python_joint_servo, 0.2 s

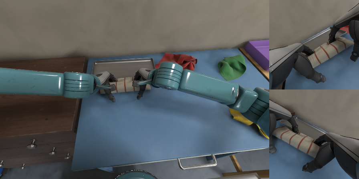R joints 61 33 -68 116 28 -76 81, 512 -55 807, -1 31 -95, 100 -2 -1, 84, tips 15 -3 124, 21 96 125, 4 96 126. L joints 98 34 -111 116 32 -57 110, 511 54 804, 0 -31 -95, -100 2 0, 84, tips 15 3 124, 21 -97 125, 4 -97 126. Torso joints 218. Base. Head -6 54. Camera 179 -7 1261, 58 -6 -81, -10 -99 0
right.servo_j([1.071, 0.585, -1.187, 2.023, 0.484, -1.318, 1.413])
right.gripper.move(0.084)
right.move_thumb(0.015, -0.003, 0.124)
right.move_index(0.021, 0.096, 0.125)
right.move_middle(0.004, 0.096, 0.126)
left.servo_j([1.704, 0.593, -1.943, 2.024, 0.566, -0.996, 1.922])
left.gripper.move(0.084)
left.move_thumb(0.015, 0.003, 0.124)
left.move_index(0.021, -0.097, 0.125)
left.move_middle(0.004, -0.097, 0.126)
torso.move(0.218)
base.move(0.000, 0.000, 0.000)
head.move(-0.100, 0.948)

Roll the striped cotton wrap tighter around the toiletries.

right.servo_j([1.060, 0.589, -1.190, 2.038, 0.484, -1.328, 1.422])
right.gripper.move(0.081)
right.move_middle(0.004, 0.092, 0.126)
left.servo_j([1.700, 0.596, -1.942, 2.040, 0.562, -1.009, 1.929])
left.gripper.move(0.083)
left.move_index(0.021, -0.094, 0.126)
left.move_middle(0.003, -0.096, 0.126)
